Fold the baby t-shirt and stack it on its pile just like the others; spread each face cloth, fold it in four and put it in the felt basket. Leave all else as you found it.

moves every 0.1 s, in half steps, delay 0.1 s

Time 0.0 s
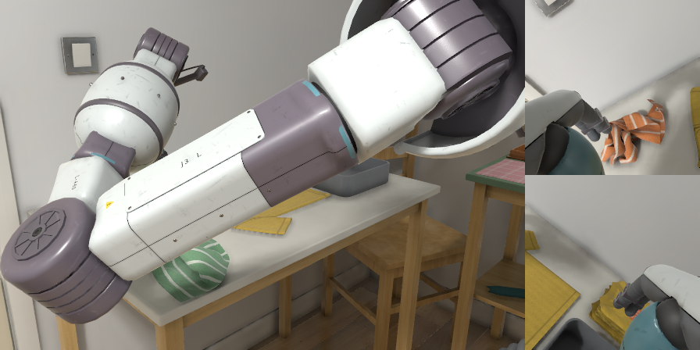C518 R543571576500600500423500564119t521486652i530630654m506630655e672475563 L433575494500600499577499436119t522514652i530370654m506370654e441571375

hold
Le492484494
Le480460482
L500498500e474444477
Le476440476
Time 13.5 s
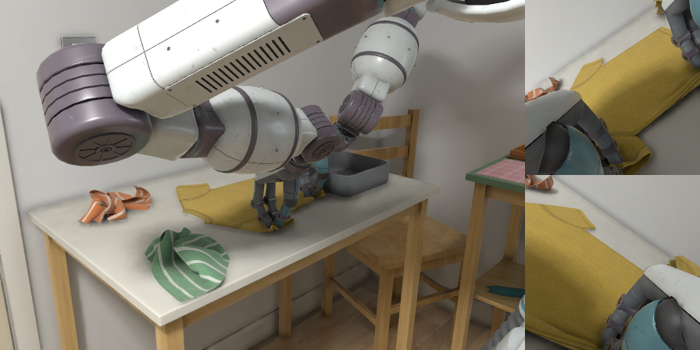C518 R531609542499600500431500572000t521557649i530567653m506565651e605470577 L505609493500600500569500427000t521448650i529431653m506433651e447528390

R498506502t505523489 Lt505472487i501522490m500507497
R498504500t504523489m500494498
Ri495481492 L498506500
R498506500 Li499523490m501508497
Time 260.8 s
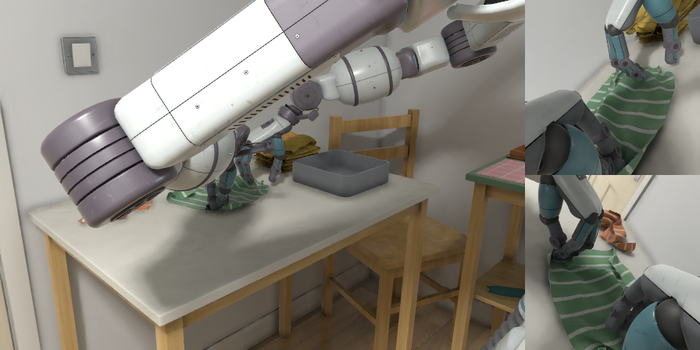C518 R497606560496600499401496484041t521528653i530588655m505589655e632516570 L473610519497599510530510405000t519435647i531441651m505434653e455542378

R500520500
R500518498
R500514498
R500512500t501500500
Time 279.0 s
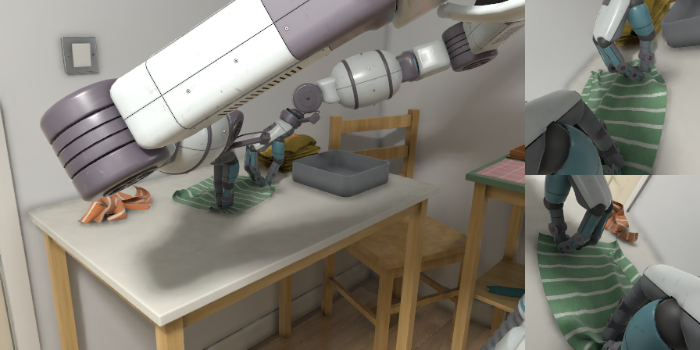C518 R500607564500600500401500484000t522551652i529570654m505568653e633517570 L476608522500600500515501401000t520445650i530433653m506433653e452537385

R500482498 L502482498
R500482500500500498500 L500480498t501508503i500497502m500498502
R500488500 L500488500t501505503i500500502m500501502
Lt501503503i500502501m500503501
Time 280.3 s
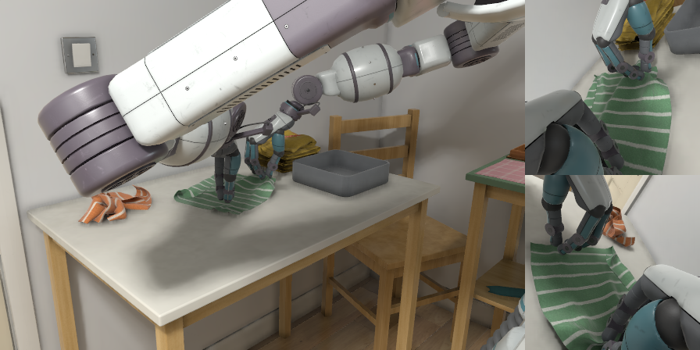C518 R500603564500600500401500484000t522551652i529570654m505568653e634516570 L477604522500600500518500402003t521454653i530430654m506430654e452536386

L510508502500496500500t500503500i500498500m500497500
L508508502500494498500i500498500
L508508502t501503500i500496500m500496500
L506506502498496500500t501506500i500493500m500494500
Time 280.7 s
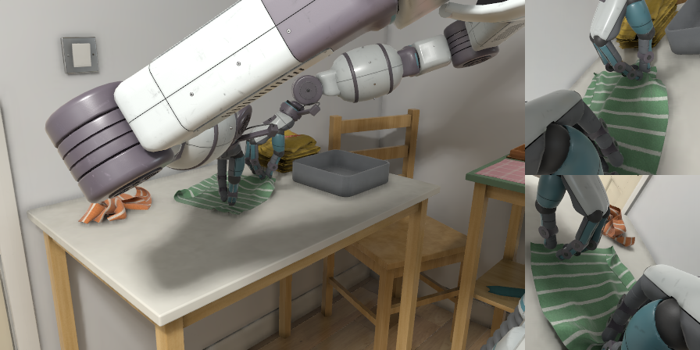C518 R500603564500600500401500484000t522551652i529570654m505568653e634516570 L479606522501600500521499402009t521457653i530427654m506427654e453538386

L504508502t500509500i500491500m500491500
L502508500t500511500i500489500m500489500
L500508500t500511500i500489500m500489500
L500508500t500508500
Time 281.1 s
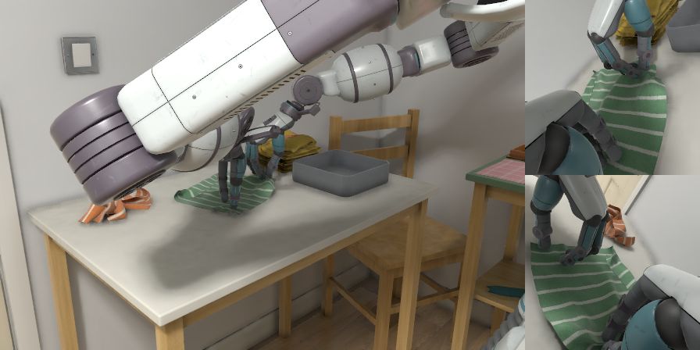C518 R500603564500600500401500484000t522551652i529570654m505568653e634516570 L479607522500600499523499403032t521468653i530415654m506415654e454539387

L500508500
L500506500
L500504500
hold
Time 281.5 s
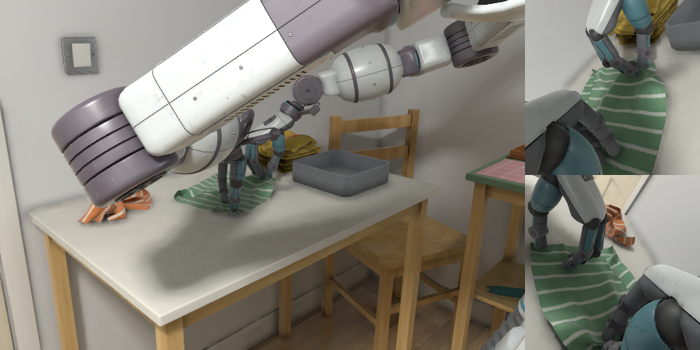C518 R500603564500600500401500484000t522551652i529570654m505568653e634516570 L479608522500600499523499403040t521472653i530411654m506412654e454540387

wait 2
L500502500
L500506500
L500508500
L500510498
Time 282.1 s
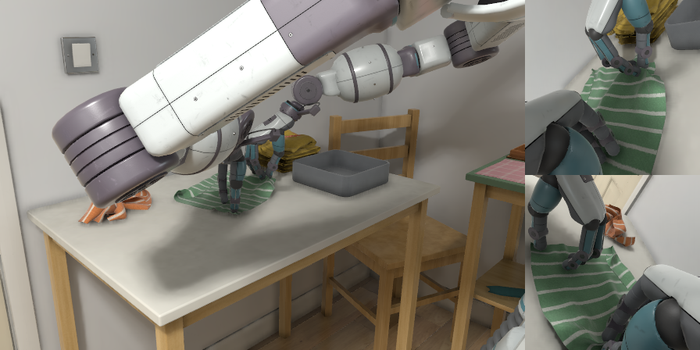C518 R500603564500600500401500484000t522551652i529570654m505568653e634516570 L479609522500600499523499403040t521472653i530411654m506412654e454540387

L500508498
L500510498
hold
Lm500500501
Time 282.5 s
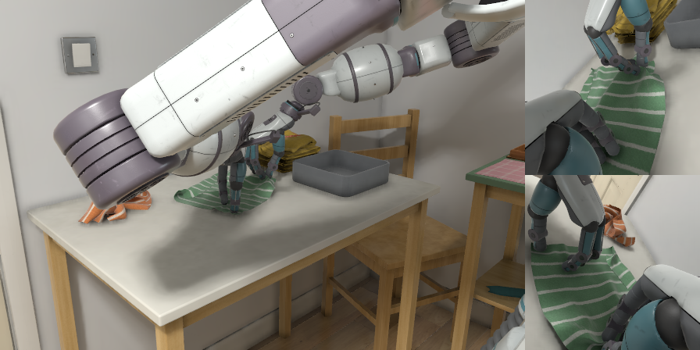C518 R501603564500600500401500484000t522551652i529570654m505568653e634516570 L479609522500600499523499403040t521472653i530411654m506412654e454540387

hold
Lt501501501i499500501
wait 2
L500510498500500500500m500499500
R498500496 Lt502501500
R496502490
R496502484
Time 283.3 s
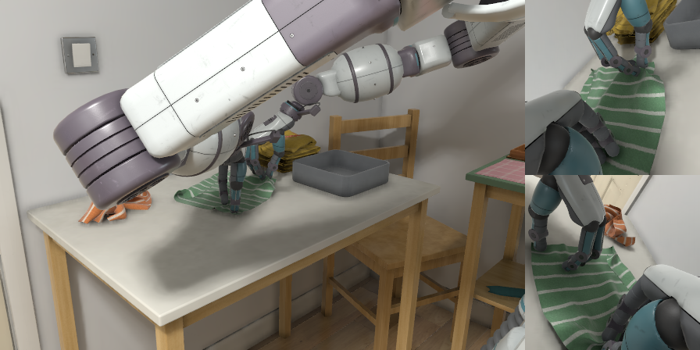C518 R500603563500600500401500484000t522551652i529570654m505568653e634516570 L480609522500600499522499403041t521472653i529412655m506411655e454540387

R496502480 Li501499500
R496502482 Lt502501500
R496504488
R498502494 Lt502501500
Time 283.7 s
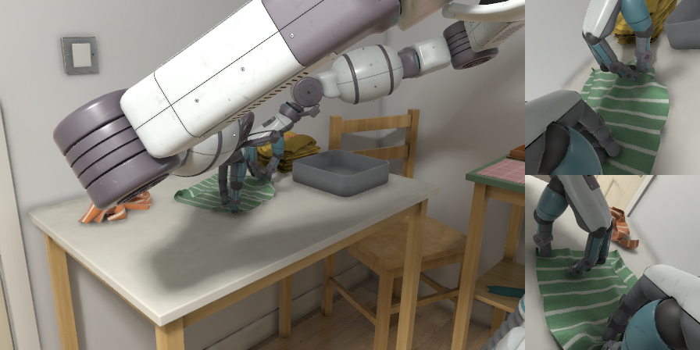C518 R499604559500600500401500484000t522551652i529570654m505568653e633517570 L479609522500600499522499403041t521472653i530411655m506411655e454541387

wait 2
Li500499500
Lt501499501i500501500m500502500
L500508498t500497500i500503500
Lt501492499i500506499m500503499
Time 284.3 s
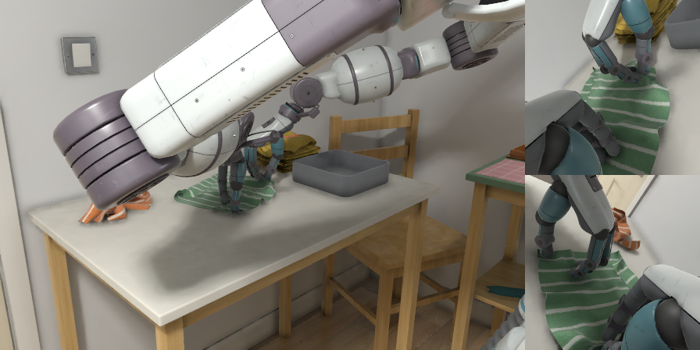C518 R499604559500600500401500484000t522551652i529570654m505568653e633517570 L479609522500600499522499403040t521472653i530412655m506412655e454540387

Lt501488497i500509498m500504498
Lt501489498m500504499
hold
Lt500498500
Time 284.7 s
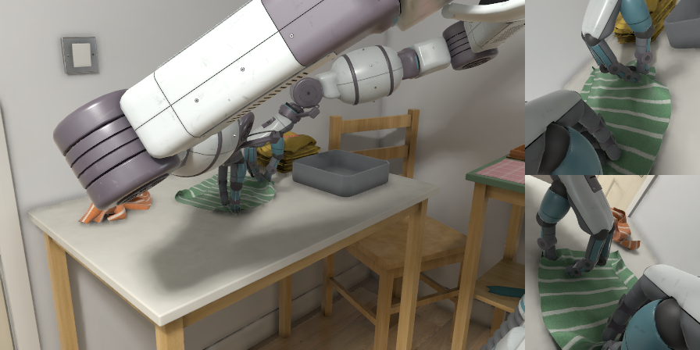C518 R499604559500600500401500484000t522551652i529570654m505568653e633517570 L479610522500600499522499403023t522462651i530420653m506416653e454541387

L500506498t500501501i500500501
L500508498t499503501i500499501
Lt499504501
Lm500501501
Lt499504501i500498501m500500501
Lt499505502i500496501
L502508496t499505502
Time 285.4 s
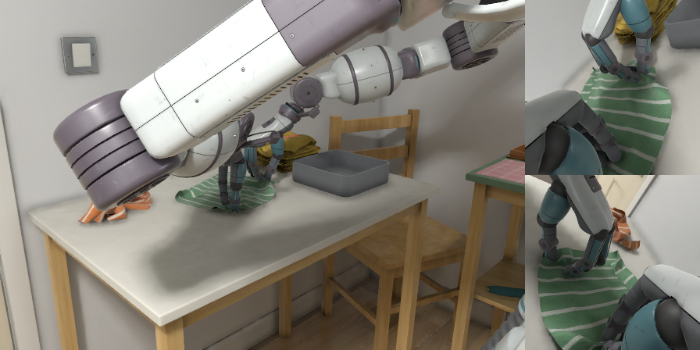C518 R499604559500600500401500484000t522551652i529570654m505568653e633517570 L480610522500600499522499403023t522462652i530420654m506417654e454541387

Lt500503501i500498501m500501500
Lt500501500i500501500m500501500
Lt501496499i500504499m500502499
Lt501493498i500506498m500503499
L500508496t501492498i500506499
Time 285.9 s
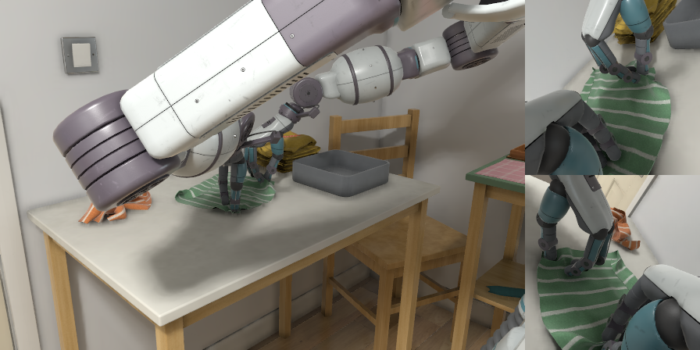C518 R499604559500600500401500484000t522551652i529570654m505568653e633517570 L480610522500600499523499403022t521462652i530420654m506418654e454541386

Lt501489497i500507498m500503499
Lt501491498i500505499m500503499
L500506498i500504499
L500506498t500496499i500503500m500502500
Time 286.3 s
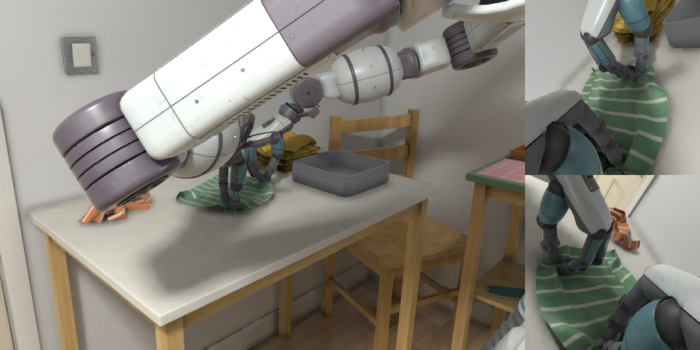C518 R499604559500600500401500484000t522551652i529570654m505568653e633517570 L480610522500600499522499403005t523451649i530428652m506422652e454541386

Lm500502501
L500508498t500500501
Lt500502502i500500501
Lt500503502i500499501
hold
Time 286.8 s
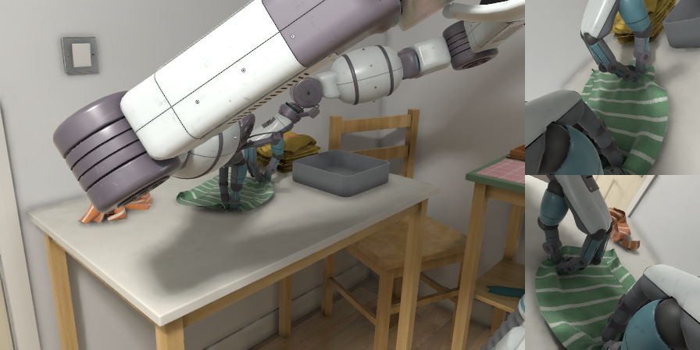C518 R499604559500600500401500484000t522551652i529570654m505568653e633517570 L480610521500600500522500403003t522451651i530429653m506425653e455541386

Lm500500501
L500508496t499503501
Lt500501501i500500501m500501501
Lt500496499i500504500m500503500
L500510496t501492498i500506499m500504499
Lt501491497i500506498m500504499
L500508496i500506498m500503499
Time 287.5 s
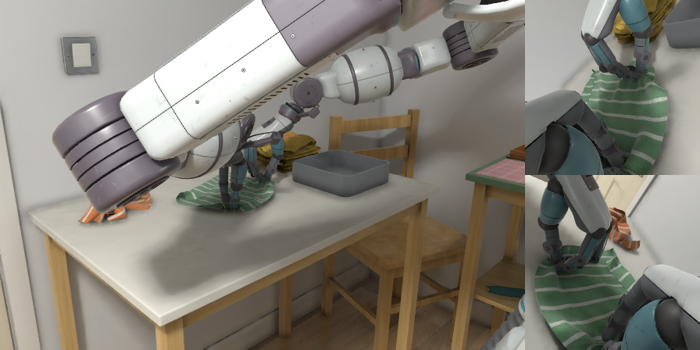C518 R499604559500600500401500484000t522551652i529570654m505568653e633517570 L480610521500600500523500403000t523449651i530431653m506429653e455541386

L502508496
hold
L502508496i499507498m500501500
Lt501492498
L500508496
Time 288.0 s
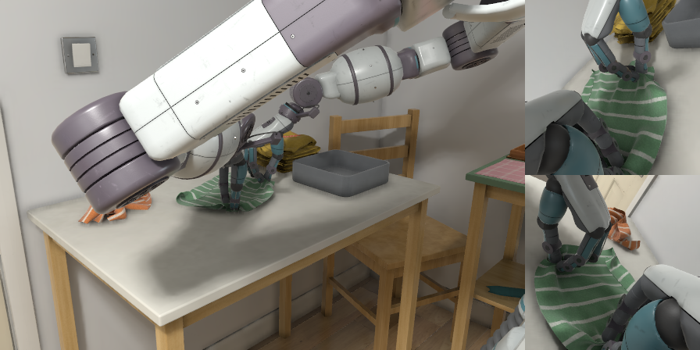C518 R499604559500600500401500484000t522551652i529570654m505568653e633517570 L480610521500600500523500403000t522449651i530430653m506430652e455541385

L500508496m500501500
Lt501491497i500508498m500502500
Li500509497
Lt501491497
Lt501490497
hold
Lm500502499
Li499510497
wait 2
L500506498t501489496
L500504498
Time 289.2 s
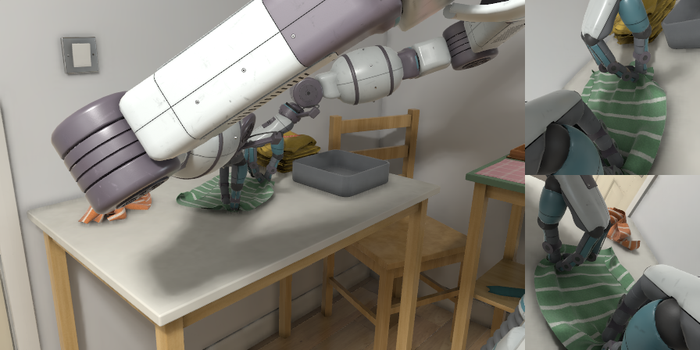C518 R499604559500600500401500484000t522551652i529570654m505568653e633517570 L480610521501600500523500403000t522448652i529431654m506433652e454541385

R500496502 L498498498
R500492502 L498490498
R500492500 L500482500
R500492498 L500480500
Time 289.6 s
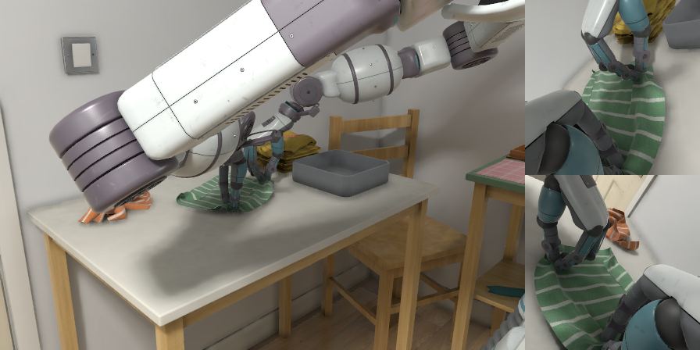C518 R499603559500600500401500484000t522551652i529570654m505568653e633516570 L480608520500600499523499403000t521448652i529431654m506433652e454540385

R500492500 L500480500
R500490500 L500478500
R500488498 L500476500
R500484498500502500500 L500476498
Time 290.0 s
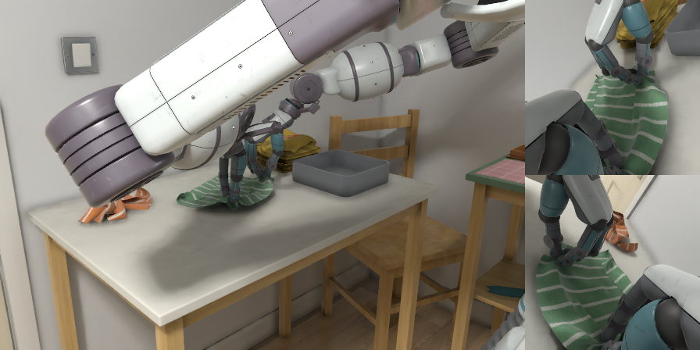C518 R499600559500600500401500484000t522551652i529570654m505568653e634516570 L480603520500600499523499403000t521448652i529431654m506433652e453539385

R502480496500504498500 L500472498498502500500
R504474494 L498470496
R506470492500504496500 L498466496496502500500
R506468492500506496500 L500466494496502498500e486474504
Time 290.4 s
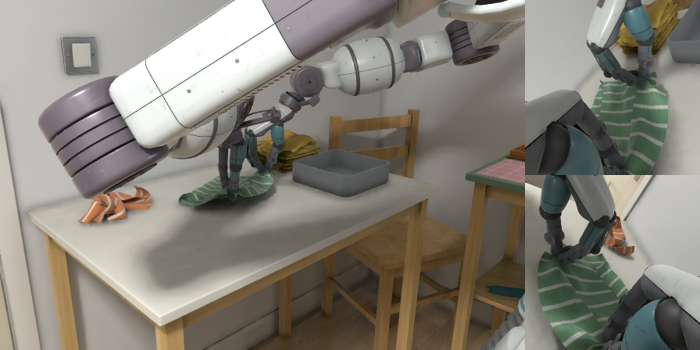C518 R500595558502600500401502487000t522551652i529570654m505568653e635514571 L480596520500600498521498402000t521448652i529431654m506433652e451535385

R508466490500508496500 L500462496496502498500
R508462488500508496500 L498460494494502498500
R508460488502506494500 L500462494494502498500
R508458488500506494500 L498460494496502500500
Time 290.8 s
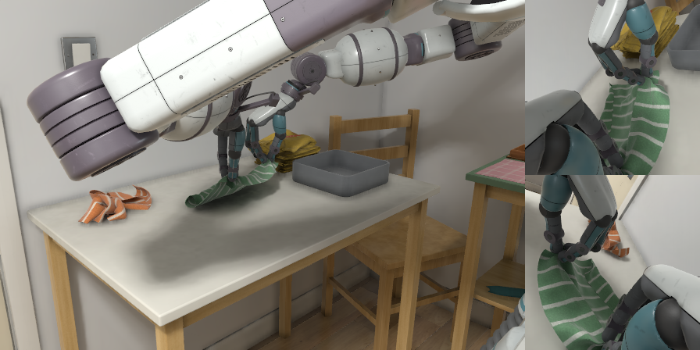C518 R502587555505600501400505492000t522551652i529570654m505568653e636511572 L480588518501600494520494402000t521448652i529431654m506433652e448530386

R508458486500508494500e502478506 L498460494496504500500
R510460486500508494500e502480506 L498460494494504498500
R508460486500506496500e502482506 L496460494494502498500
R510466486500506494500 L498464492494502500500
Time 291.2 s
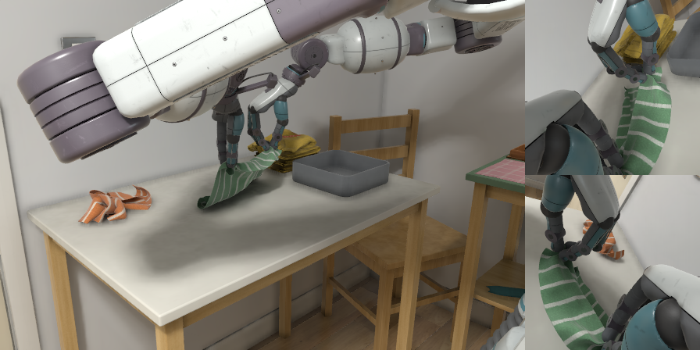C518 R504578552508600500400508498000t522551652i529570654m505568653e637507573 L479579517502600491518491402000t521448652i529431654m506433652e446525387

R510464486500506494500 L500462492494502500500
R510460484500506494500 L502460492494502498500
R512462480500506494500 L504462488494502498500
R514458476500508494500 L506458486494502498500e488470504
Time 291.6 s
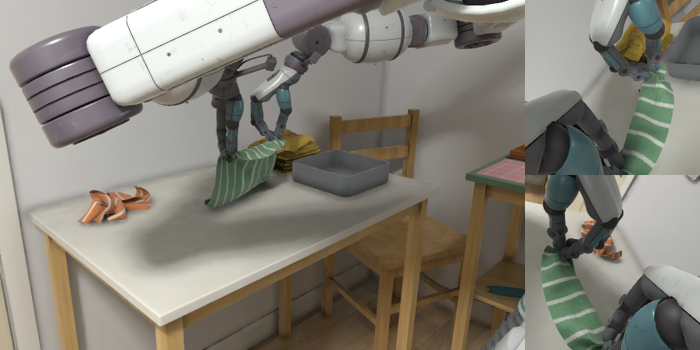C518 R506570549512599500401512502000t522552652i529570654m505568653e637504574 L479571515502599487516487402000t521448652i529431654m506433652e444521388

R516458476500508492500 L508458482492502498500
R515458474500506490500 L510456482492502500500
R515456472498506490500 L512458480492502498500
R517456472498508492500 L512456480492502498500
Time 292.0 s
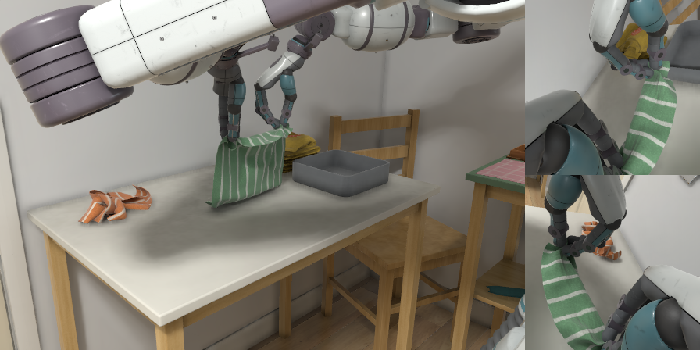C518 R510561543518598499402518507000t522552652i529570654m505568653e636501575 L482562510502598482514482403000t521448652i529431654m506433652e442515388

R517456472500508492500 L512458480490502498500
R517458472500506492500 L514458480490502498500
R515460472498506492500e488478504 L514460480492502498500
R515464474498506492500 L512464480492500498500
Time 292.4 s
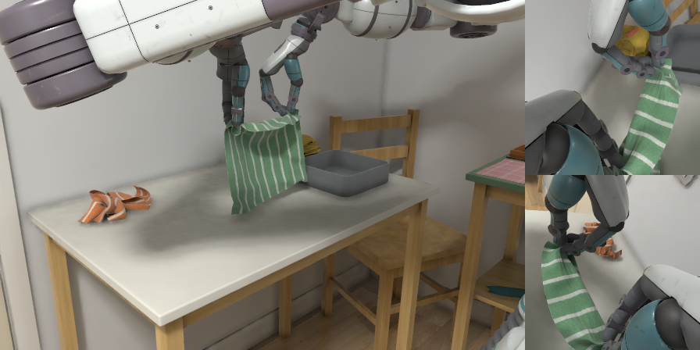C518 R514552537523597497404523512000t522552652i529570654m505568653e635497575 L484553506503597476513476404000t521448652i529431654m506433652e440510389

R514466476498504492500 L510466484492500500500
R514472478498504492500 L510472484492502500500
R512474482500504494500 L510476486
R510480486500504496500 L508478490496500498500
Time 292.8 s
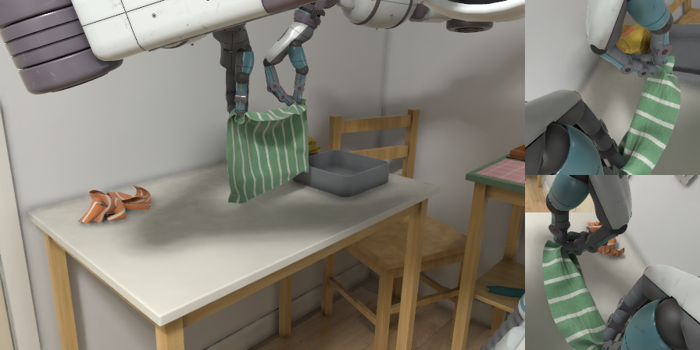C518 R517545533527596496405528515000t522552652i529570654m505568653e633494576 L486546502503596472512472405000t521448651i529431654m506433652e439507390

R506486490500502496500 L504486492496500498500
R504490494 L502492496
L502498498
hold
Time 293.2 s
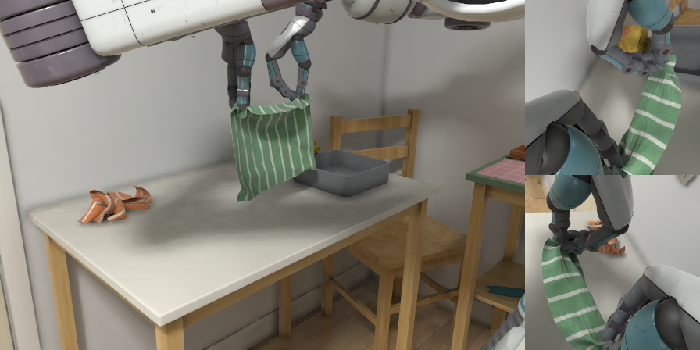C518 R518543531529596495406529516000t522552652i529570654m505568653e632494576 L487544501504595470512470405000t521448651i529431654m506433652e439506390

R500500500 L500500500
hold
hold
hold
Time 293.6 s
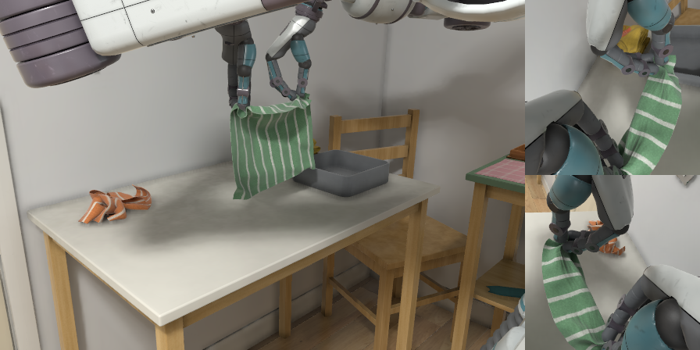C518 R518543531529596495406529516000t522552652i529570654m505568653e632494576 L487544501504595470512470405000t521448651i529431654m506433652e439505390

L500500500
hold
hold
hold
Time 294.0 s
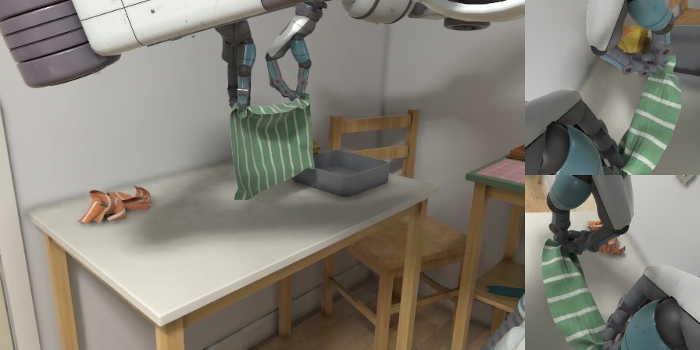C518 R518543531529596495406529516000t522552652i529570654m505568653e632494576 L487544501504595470512470405000t521448651i529431654m506433652e439505390

hold
hold
hold
hold
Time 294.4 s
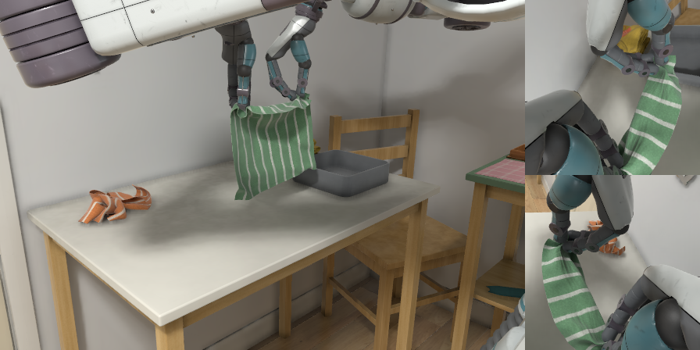C518 R518543531529596495406529516000t522552652i529570654m505568653e632494576 L487544501504595470512470405000t521448651i529431654m506433652e439505390

hold
hold
hold
hold
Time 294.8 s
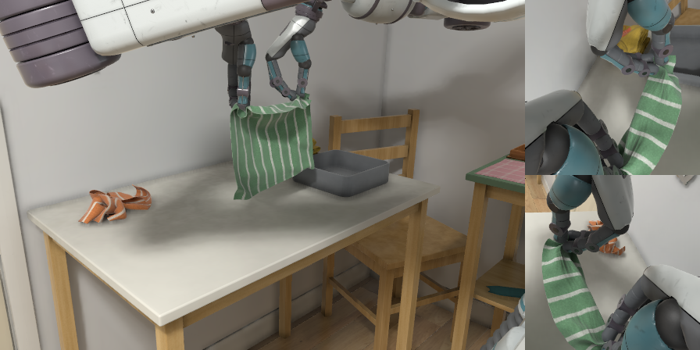C518 R518543531529596495406529516000t522552652i529570654m505568653e632494576 L487544501504595470512470405000t521448651i529431654m506433652e439505390

hold
hold
R496500504 L496500502
R492500508 L494500506
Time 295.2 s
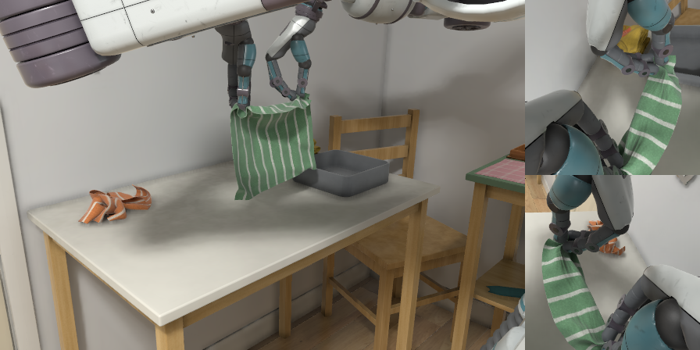C518 R518543531529596495406529516000t522552652i529570654m505568653e632494576 L487544501504595470512470405000t521448651i529431654m506433652e439505390

R488500512500502502500 L488500514502500500500
R482500518 L482500520
R476500524500500502500 L476500524504500502500e498492508
R473500531500500504500 L471500529504500502500
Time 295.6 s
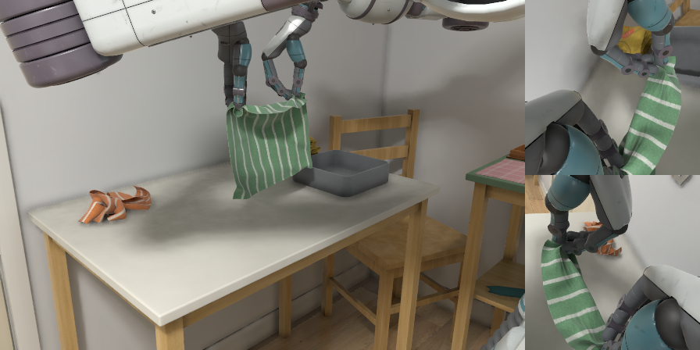C518 R514543535528596495406528517000t522552652i529570654m505568653e630494576 L483544505503596472512471405000t521448651i529431654m506433652e439505392

R469500533500500504500 L467500533504500500500
R467500537500500504500e488498500 L465498537504500500500
R463500541502500506500e486496500 L461500539506500502500
R461502543502500506500e484500500 L459500541506500502500
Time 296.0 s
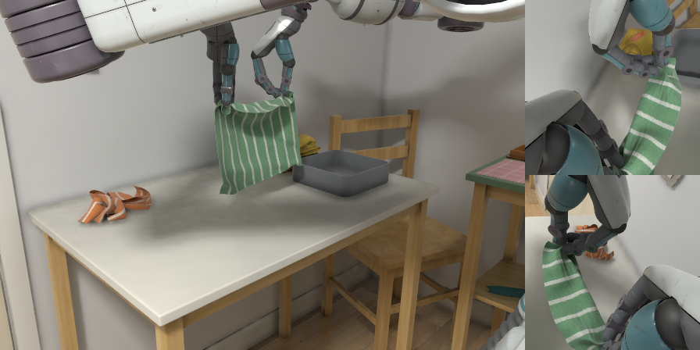C518 R507543543525597495405525517000t522552652i529570654m505568653e627494576 L476544513503597474512474404000t521448651i529431654m506433652e439504395

R461504541502500506500e482504500 L459502543506500502500
R459500543502500506500 L457498545506500502500
R461500545502500506500 L459498543508500500500
R461502543500500506500 L461500541508500500500
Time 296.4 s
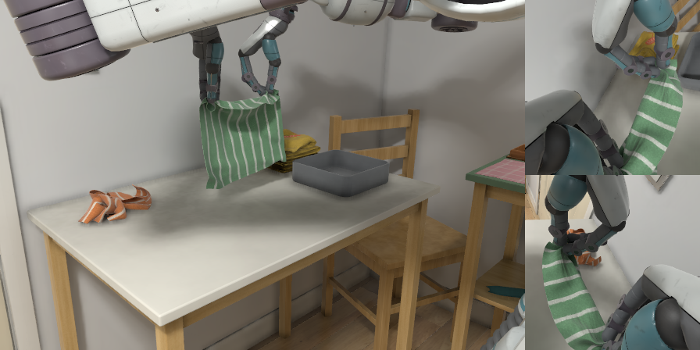C518 R498543552521598496404522517000t522552652i529570654m505568653e623495576 L467544522503598478512478403000t521448651i529431654m506433652e440504399

R463502541500500506500 L461500541506500502500
R463500539502500506500 L461498539506498502500
R467502537502500506500 L467500537506500502500
R471502533502500506500 L469502531506500502500
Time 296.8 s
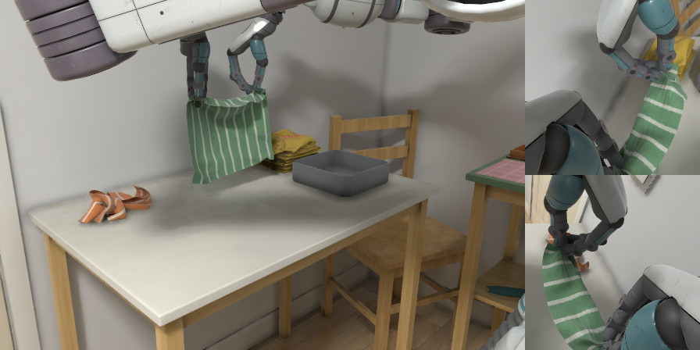C518 R490544560518598496403518517000t522552652i529570654m505568653e618496576 L459544530502598482512482402000t521448651i529431654m506433652e441505404

R475500526502502506500 L473500527
R478500522e490496500 L478500522504500502500e500494510
R482504520500500504500 L482500520506500502500
R484506518500500504500 L482504516
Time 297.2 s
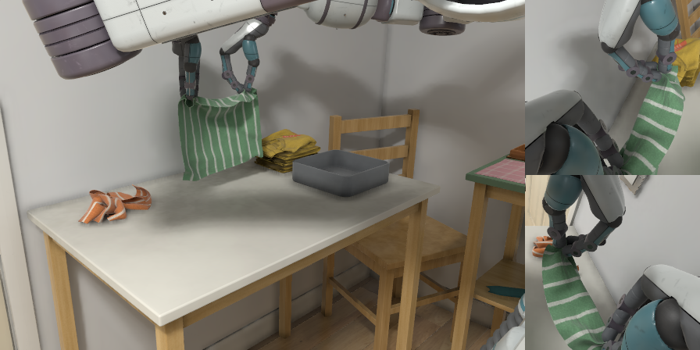C518 R485544566515599497403515518000t522552652i529570654m505568653e616496576 L454544536502599485512485402000t521448651i529431654m506433652e442504406

R486512514502500504500 L484512514504500500500
R486514514502500504500 L484516514504500500500
R486518514500500504500 L486520514504500502500
R486520514500500504500 L488520514504500502500
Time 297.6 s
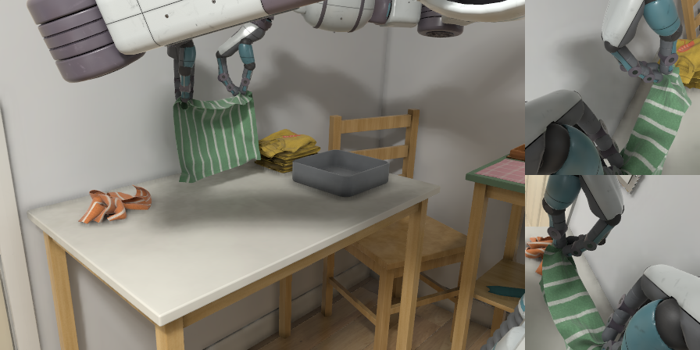C518 R482547569512599497402513518000t522552652i529570654m505568653e615498576 L450547539501599488512488402000t521448651i529431654m506433652e443506408

R490522512502500504500 L488522510
R492524510 L490524508504500500500
R494524506 L494524506
R496526504500500502500 L496526504
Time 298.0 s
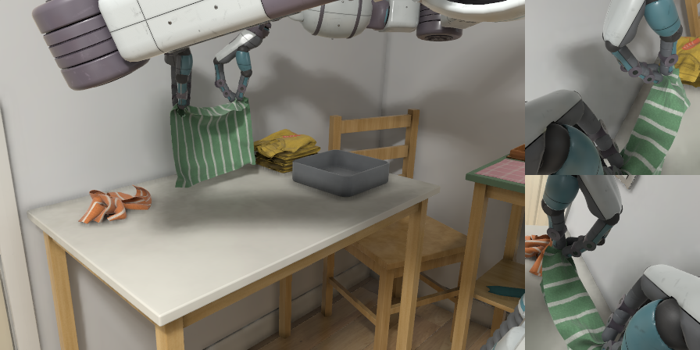C518 R480552571511599498402511518000t522551652i529570654m505568653e614501575 L448552541501599490512490401000t521448651i529431654m506433652e443509408

R500526500 L500526500
R504526496 L506528496
R510528490 L510528490
R514532486 L514532486
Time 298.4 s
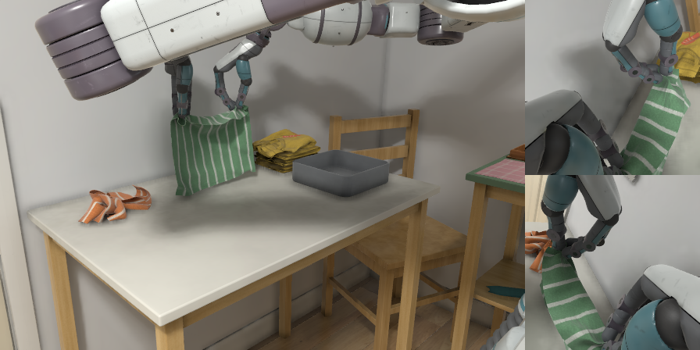C518 R481558570510599498402510518000t522551652i529570654m505568653e615503574 L449558540501599490512490401000t521448651i529431654m506433652e444512407

R516534484e516506500 L516534482e500512482
R518534482 L518534482
R520534482 L518532482
R518536480 L520536480
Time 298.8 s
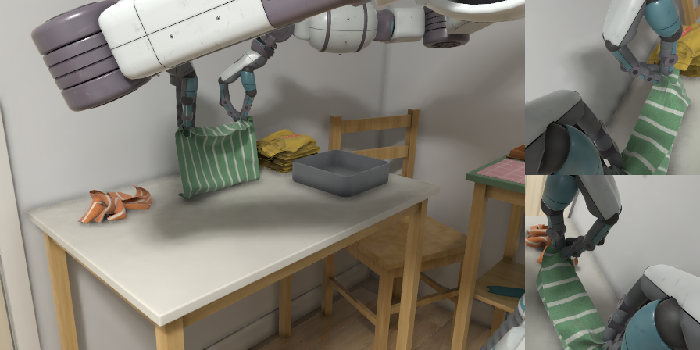C518 R484565566510600498402510518000t522551652i529570654m505568653e619505574 L453565537501600490513490401000t521448651i529431654m506433652e444515403

R518534482 L520534480
R520532480 L518532480
R522534478 L520534480
R522534478 L520534478
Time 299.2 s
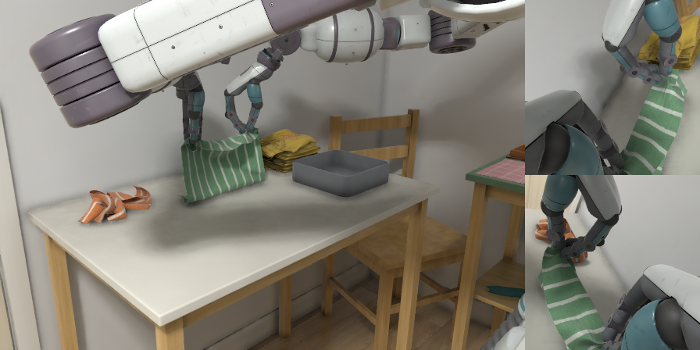C518 R488572562510600498402510518000t522551652i529570654m505568653e623508573 L457572532501600490513490401000t521448651i529431654m506433652e445520398

R524534476 L524534476
R524534476 L524534476
R524532476 L524532476
R524534476 L525532474e502512478
